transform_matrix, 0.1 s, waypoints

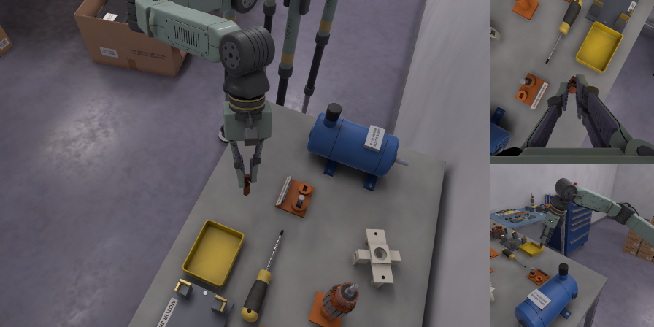R 684 449 136, 27 29 -92, 73 -69 0, 12. Camera 985 681 768, -42 -33 -84, -66 75 4
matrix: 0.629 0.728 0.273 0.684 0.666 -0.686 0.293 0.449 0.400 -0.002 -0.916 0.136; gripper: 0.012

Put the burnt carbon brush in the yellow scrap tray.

matrix: 0.610 0.678 0.409 0.743 0.566 -0.735 0.374 0.461 0.554 0.003 -0.832 0.127; gripper: 0.008
